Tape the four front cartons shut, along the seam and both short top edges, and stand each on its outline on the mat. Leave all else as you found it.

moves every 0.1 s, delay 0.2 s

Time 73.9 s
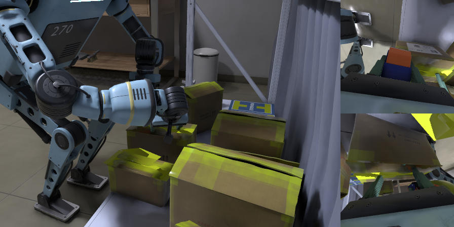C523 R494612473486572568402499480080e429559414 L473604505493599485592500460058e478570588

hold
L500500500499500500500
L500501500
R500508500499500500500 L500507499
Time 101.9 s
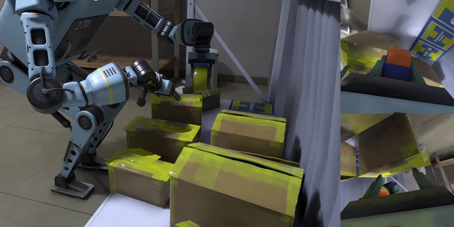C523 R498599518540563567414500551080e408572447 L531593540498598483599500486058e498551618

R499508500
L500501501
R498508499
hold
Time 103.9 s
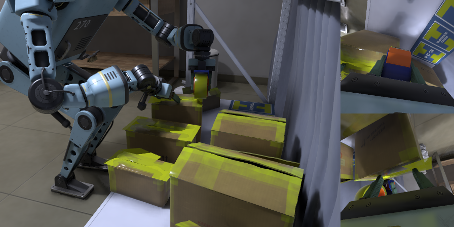C523 R498602520541561567414502551080e407573449 L531599538497598482599500487058e497553616

L497507476
L497507476
L497507476
L497506476
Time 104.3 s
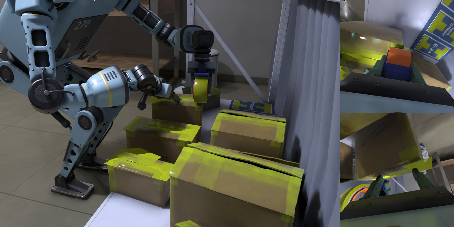C523 R498602520541561568414502551080e407573449 L530600528497598482599500487058e497553606

L496507476
L496507476
L496507477
L496508478498500500500
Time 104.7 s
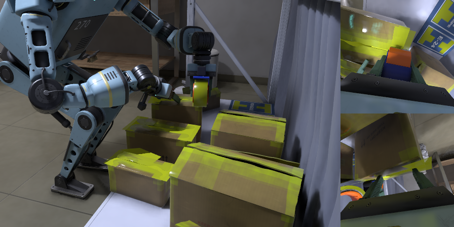C523 R498602520541561567414502551080e407573449 L529599518498598482599500487058e497551596

L497508483490500501500
L498508491483500502500
L499508496481500502500
R499508499 L499506496483500502500
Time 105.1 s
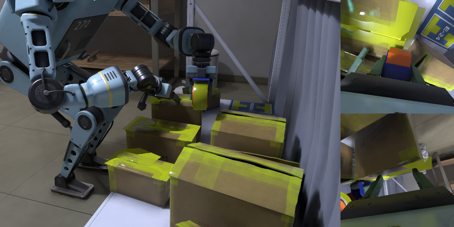C523 R498602520541561568414501551080e407573449 L527599508497597476599500487058e496551591

L499503495487500502500
R499506498 L499499496490500501500
R499496492497501503500 L500488508500500500500
R500484486497503504500 L502476521510499499500e514485509
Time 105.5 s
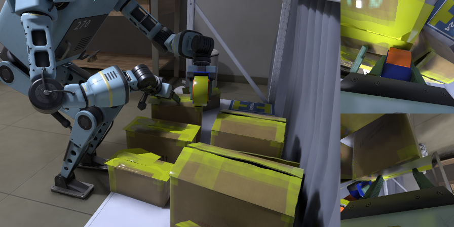C523 R498602520541561568414501551080e407573449 L527599507494589455599500487058e493557599

R502475482496507504500 L505473534513500498500
R501477481494510506500 L505479544511500499500
R500480481492513508500 L505483548510500500500
R500481479491516508500 L506483547510500499500
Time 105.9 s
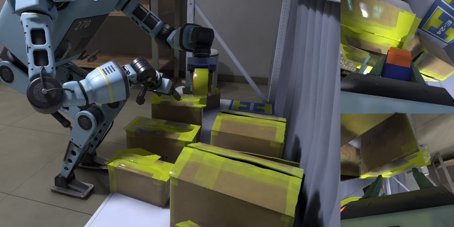C523 R498596515542566562417500556080e408571446 L528591516496593463599499487058e497553604

R499482479491517508500 L506483546509500499500
R499483481491515508500 L506485544508500500500
R500489489494509505500 L504490528505500500500
R500497497 L501496509502500500500
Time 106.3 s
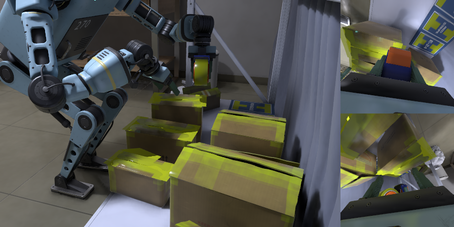C523 R498588506546578543432499574080e411570444 L531584536498597478599499487058e500549616

hold
hold
R502498499503509499460 L493500504493483497500
R504496497505518498460 L485499508486466494500
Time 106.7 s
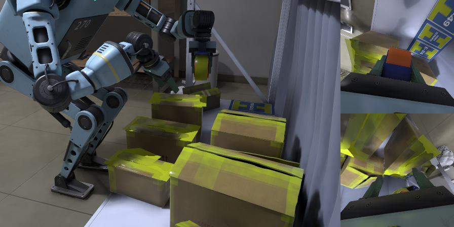C523 R498585503545582535439500579080e414569445 L532582543498598483599500487058e501547620

R505495497506521497460 L482499511483461492500
R506496496506521497460 L483498511484461492500
R506496496506521497460 L482499511484461493500
R505495496506522497500 L482498512484461493500
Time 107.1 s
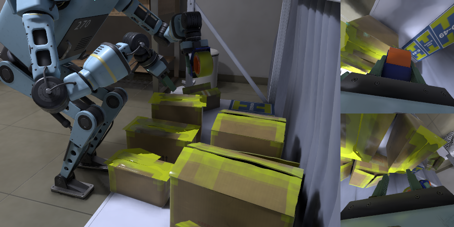C523 R499583502555579529457496590041e411573449 L527582546516594469596493528058e491555631

R505495496506522497500 L483498513484461493500
R505495496506521497500 L483498514484460492500
R504496496505521497500 L482499515485460492500
R504496496505520498500 L483498514486464493500e460522489
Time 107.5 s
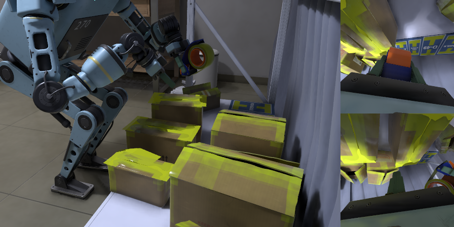C523 R502581500566573517488488599000e407578458 L519581552546582466561498579058e475567638

R502497497503512499500 L489499509491478495500
hold
hold
L500500499501500500500
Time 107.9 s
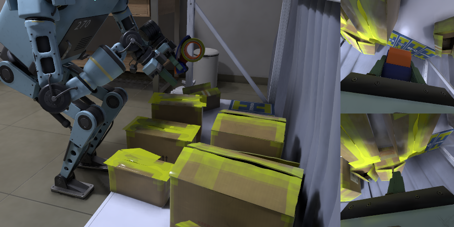C523 R503579498571571503514481597000e406581468 L513580558567571480516513598058e458576635

hold
hold
R500501501
R500507501e497509510 L500506499e482515489
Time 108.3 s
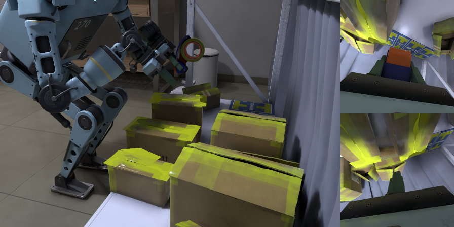C523 R503579498571571503515481597000e406581468 L513580558568571481515512598058e458576635

R500516500e495521520 L499515499e464532477
R500522500e495528523 L499522500e459539472
R501523500e496528522 L500523500e461536471
R501522500e497527521 L500522500e463532470
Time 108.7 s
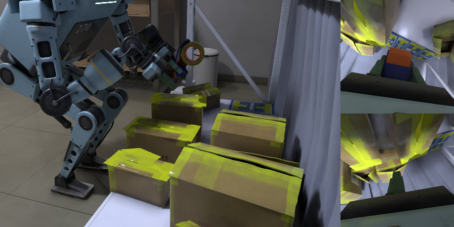C523 R503585498571571503514481597000e404585472 L512585557567571480515512598058e450583630

R500517500e500526520 L500516500e468528468
Re502518519 L500507500e473519468
R500500500500500499500 Le480507477
L499498500500500499500
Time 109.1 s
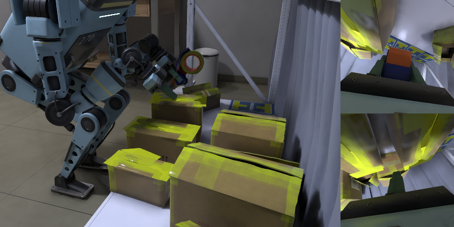C523 R503593498571571503514481597000e403597481 L513594558567571481515512598058e434597617

hold
L500501500
hold
R501510504500501500500 L500510497
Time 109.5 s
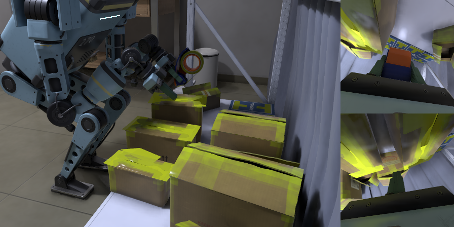C523 R503593498571570503514481597000e403599484 L512593558568571481515512598058e429599611

R502528511 L500527490
R502538513500501500500 L499537489
R501536509 L499535492500501499500
R500527507 L499527494
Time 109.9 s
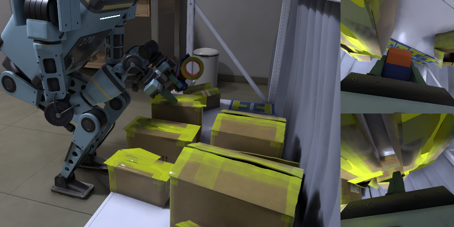C523 R504601501571570502516481597000e400599485 L513602555568571481515512598058e427599612

R500516507 L498515493
R501507509 L498506492
R501503510 L498502490
R501502511 L498501490
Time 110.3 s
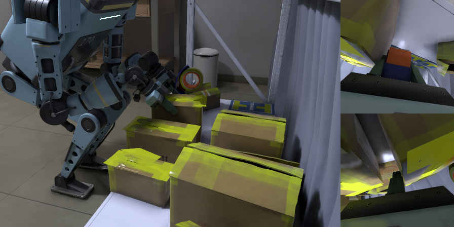C523 R505610504571570501516482597000e395599487 L512611552568571480516512598058e423598614

hold
hold
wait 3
R504492509 L502492495
R509484509 L508484498
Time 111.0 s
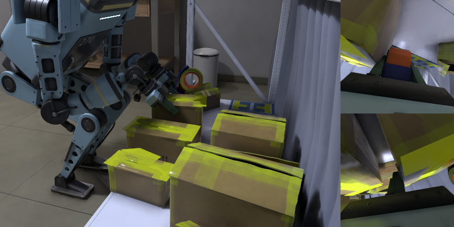C523 R505610504571570500517483597000e396599489 L512611551568571481515512598058e423598613

R521485513 L520484502
R532491517 L531491506
R538495519 L537496508e533502500
R539496519 L538496508e534501501
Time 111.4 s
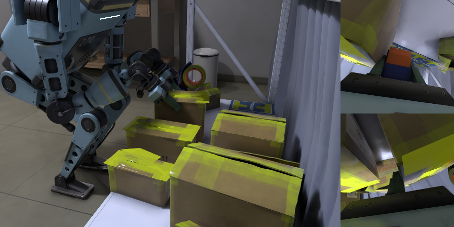C523 R509607506571570500517483597000e402599491 L517607553568571481516512598058e428599611

R540495519 L539496508e533499500
R540495519 L539496508e531497500
R539495519 L538496509e530496500
R539496520 L538496509e530495500
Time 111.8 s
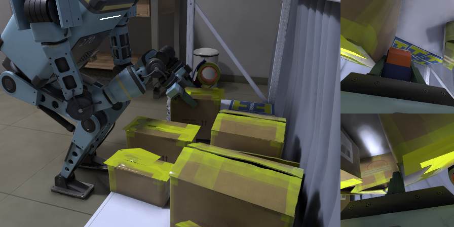C523 R526606511571571500517482597000e418597495 L533606558568571481516511598058e442599613

R539496519e539485499 L538497509e530494500
R539495518e539483495 L538496508e529493499
R539495518e538480499 L538496508499499499500e529491499
R535495518e536479498 L536496508
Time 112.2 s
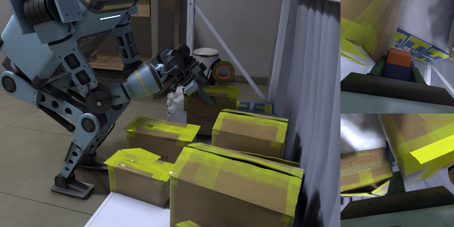C523 R543605517571571501517482597000e434592498 L551606564568571481516511598058e455597614

R522496513e523486497 L522497503
hold
hold
hold
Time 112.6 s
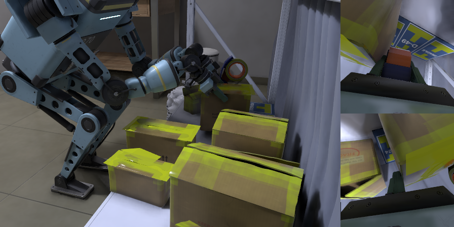C523 R557605521571571501517482597000e448584496 L565605568568571481515512598058e465594615

L499498495
hold
B501501500
B501503501
B501504501
B502506501
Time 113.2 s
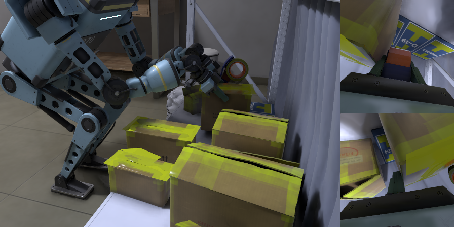C523 R558604521571570501517482597000e449584496 L565605568568571481515512598058e466594615

B502507502
B503508502
B503508502
B503509502
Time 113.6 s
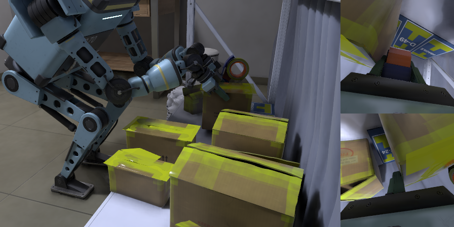C523 R559605525571570501516482597000e450584498 L567605572568571481515512598058e467594617

B503510503
B503510503
B503509502
B503509502
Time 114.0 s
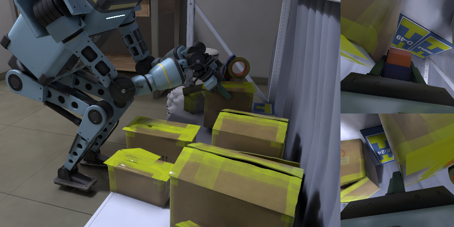C523 R562604530571570502515482597000e453584502 L569605577568571482514512598058e469594621

B503508502
B502508502
B502507502
B502506501
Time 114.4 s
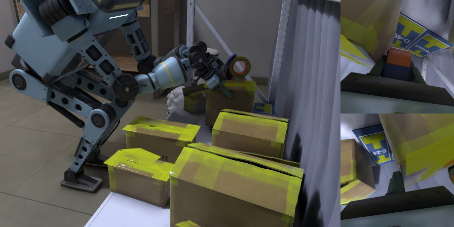C523 R565605534571570502515482597000e456584506 L571605581568571482513512598058e471594625

B502504501
B501503501
hold
hold
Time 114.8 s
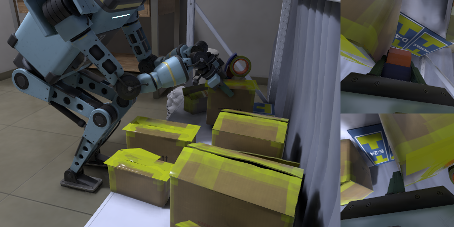C523 R566605537571570503514482597000e458584509 L573605584568571483513512598058e472594628

B500501500
B501503501
B502505501
B502506501
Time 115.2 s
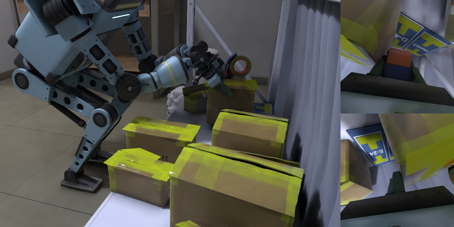C523 R566604537571570503514482597000e458584509 L573605585568571483513512598058e472594628

B502507502
B503508502
B503509502
B503509502
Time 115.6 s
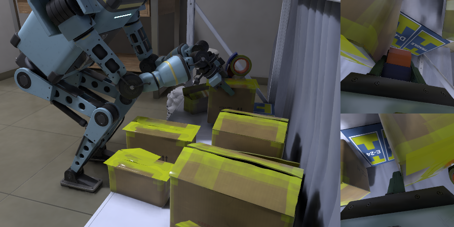C523 R568604541571570503514482597000e460584512 L574605588569571483512512599058e473594631

B503509503
B503510503
B503509502
B503509502
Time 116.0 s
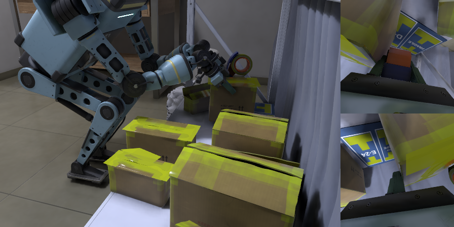C523 R571604546571570504513482597000e462584516 L576605593569571484512512599058e475594635

L499498495 B503508502
B502507502
B501505501
B501504501
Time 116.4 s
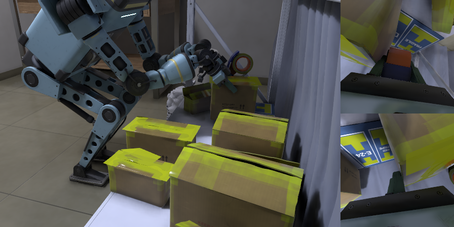C523 R573605550571570504512482598000e465584520 L579605598569571484511512599058e477594639

B501503501
hold
B501502500
B501504501
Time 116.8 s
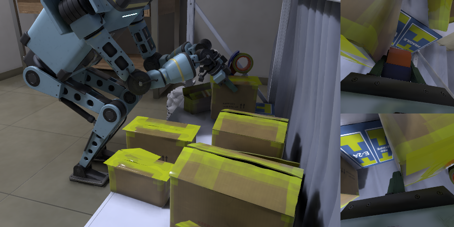C523 R574605552571570504512482598000e466584522 L579605600569571484511512599058e478594641

B502506501
B502507502
B502505501
hold
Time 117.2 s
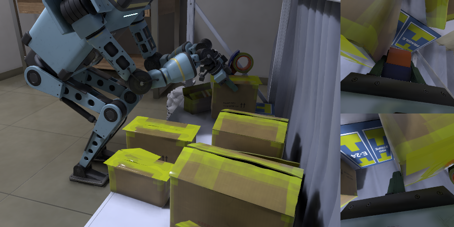C523 R575604554571570504512482598000e467584523 L580605602569571484510512599058e479594643

hold
hold
hold
R509497493501504500500 L512498483500505500500
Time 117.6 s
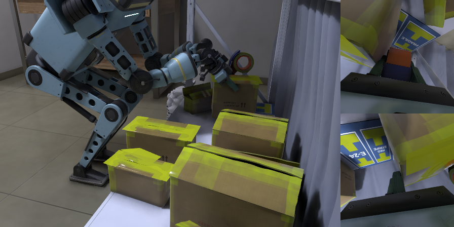C523 R576604555571570505512482598000e468584524 L581605603569571484510512599058e479594644

R517498481501510500500 L526498472500509500500
R522499482501510500500 L532498470499510500500
R523500488501509500500e520485499 L532499474499510500500
R523501495501507499500e521482496 L533500481499508499500
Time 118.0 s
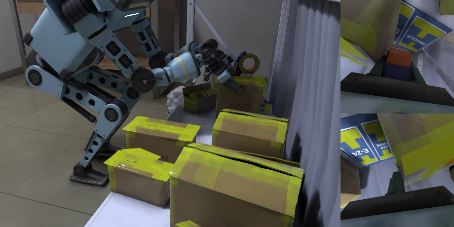C523 R580605549571571498521482596000e470583524 L588605596567571479518511598058e485592642

R521503499501505499500e518483501 L531501487499506499500
R517504502501504499500e514485506 L525502491499505499500
R511505504 L518505494499504499500
R506505505 L510508496
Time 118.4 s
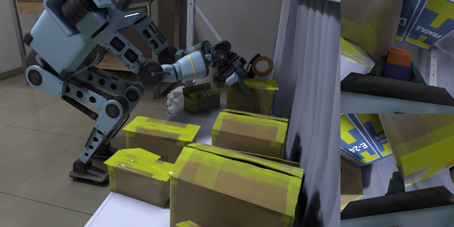C523 R590607545570571491530482593000e479576524 L603606591564571472529511595058e498584638

R503505504 L503509496
R501503504 L499505496
hold
L498503495
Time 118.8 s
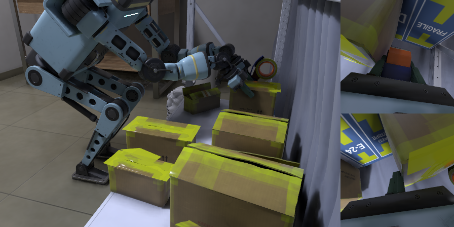C523 R592609546571570490531481593000e481573525 L607610591564570470531512594058e502582637

R501501503
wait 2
R499493498 L500495499
R498484494 L501486503
R499467495 L503467504
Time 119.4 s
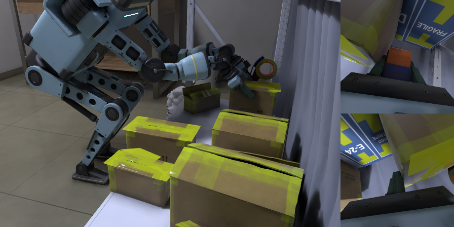C523 R592610546571570491531481593000e481573525 L607610591564570469531513594058e501582637

R497459496 L498457503500500500500
R484472495498498501500 L478466500
R468492493497496503500 L456483498
R461502493497495504500 L446492497
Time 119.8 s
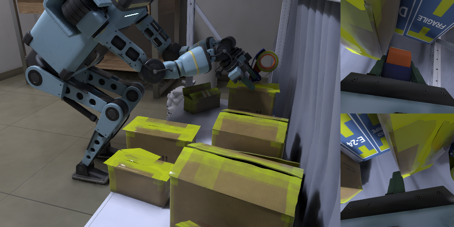C523 R591597544571570491531481593000e481574523 L607598592564571470531512594058e504580639

R460502493497494503500e475522482 L445493497
R460502493497494503500 L447496501500499499500
R460502492497494504500 L448499505501497498500
R460502493497494504500 L449502510501495498500
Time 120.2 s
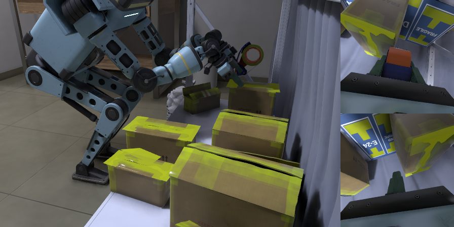C523 R575595541568573493524486596000e471583518 L585592591564571470531512594058e491588643

R461503494496494503540 L450506515501494497500
R464503498496493504540 L453510521502492496500
R466504503496492505540 L454513525502491495500
R470505507495491506540 L454515528502490494500
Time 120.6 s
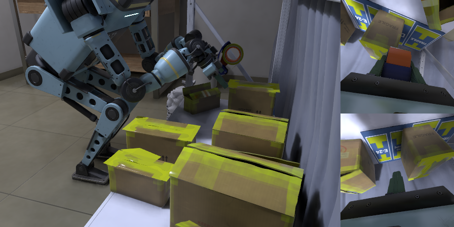C523 R558596538565576495516492598000e460590511 L563593596569568475525510596058e472596648

R473506512494490507540 L454515529503489494500e434497519
R478508517493490507540 L454515529503489494500e434490518
R482509523493489508540 L454516530503489494500
R486509529492487509539 L454516530503490494500
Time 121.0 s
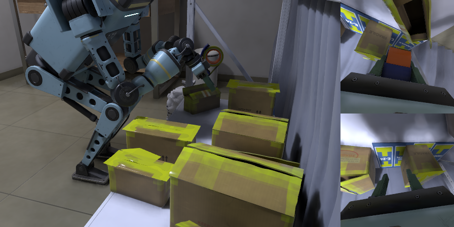C523 R544598541559581498503500600057e455592509 L543599608577563489510506599058e445597656

R489509533491485509500e516493511 L455515529502490494500
R491510536491485509500 L454516529502489494500
R492511537491485510500 L454515529502489494500e436460493
R493510538491485510500 L454515529502489494500e443457489
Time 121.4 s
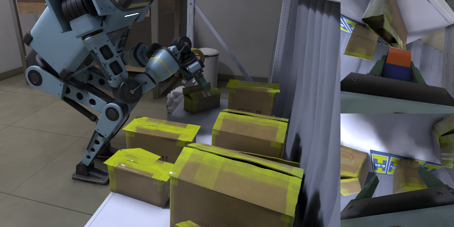C523 R538602554549587499482512598110e458591512 L523605621583556504494502600058e414587661

R493509535492486509500 L457514527502490495500
R495506521495491506500 L473509516502494497500
R499502507 L492503506
L500500501
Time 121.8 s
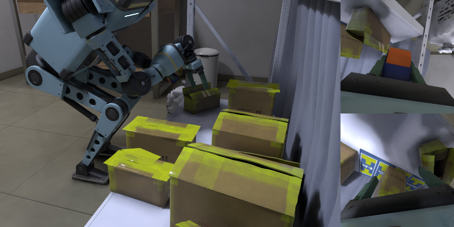C523 R535606570536593496459520589110e466586522 L503612634586548520477501597058e389569656

hold
hold
B500504502
B500511505
